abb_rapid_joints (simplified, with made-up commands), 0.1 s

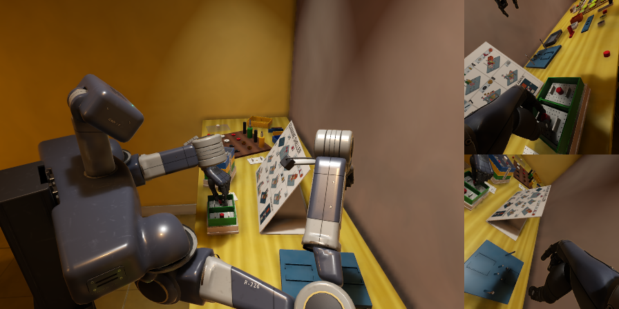R joints 53 97 -52 87 88 -90 -13, 533 -244 322, 16 -18 -97, 72 69 -1, 39, tips 15 9 124, 15 84 125, 6 43 74, -10 40 66, -22 39 60. L joints -19 99 111 93 -71 -104 -141, 462 224 76, 3 -14 -99, -35 93 -14, 4, tips 15 -33 124, 16 -59 125, 6 -45 63, -11 -43 56, -22 -41 51. Torso joints 563. Base. Camera -37 -644 795, 48 75 -46, 84 -55 -2
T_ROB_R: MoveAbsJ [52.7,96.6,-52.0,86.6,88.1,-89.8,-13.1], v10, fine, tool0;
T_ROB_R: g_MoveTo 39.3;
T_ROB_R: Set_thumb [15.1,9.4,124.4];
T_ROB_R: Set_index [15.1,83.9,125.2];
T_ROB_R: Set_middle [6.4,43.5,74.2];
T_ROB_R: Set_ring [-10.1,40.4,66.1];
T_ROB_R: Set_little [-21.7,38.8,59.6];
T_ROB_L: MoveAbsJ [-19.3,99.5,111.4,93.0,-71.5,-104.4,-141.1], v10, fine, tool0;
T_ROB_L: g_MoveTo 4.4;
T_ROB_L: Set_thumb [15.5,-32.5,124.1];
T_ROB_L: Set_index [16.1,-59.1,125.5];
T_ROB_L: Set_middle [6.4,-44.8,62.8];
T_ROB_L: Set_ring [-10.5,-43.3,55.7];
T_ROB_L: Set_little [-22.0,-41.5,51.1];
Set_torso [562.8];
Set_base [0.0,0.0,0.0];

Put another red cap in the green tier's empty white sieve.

T_ROB_R: g_MoveTo 39.1;
T_ROB_R: Set_thumb [14.8,8.9,124.5];
T_ROB_R: Set_index [15.2,83.3,125.2];
T_ROB_R: Set_middle [6.5,43.5,74.3];
T_ROB_R: Set_ring [-10.2,40.5,66.2];
T_ROB_R: Set_little [-21.5,38.8,59.6];
T_ROB_L: MoveAbsJ [-18.9,98.4,112.1,92.5,-70.7,-104.2,-141.4], v50, fine, tool0;
T_ROB_L: g_MoveTo 0.5;
T_ROB_L: Set_thumb [17.0,-45.7,120.0];
T_ROB_L: Set_index [18.0,-46.1,121.6];
T_ROB_L: Set_middle [6.3,-44.8,62.7];
T_ROB_L: Set_ring [-10.8,-43.7,55.5];
T_ROB_L: Set_little [-21.5,-41.4,51.1];
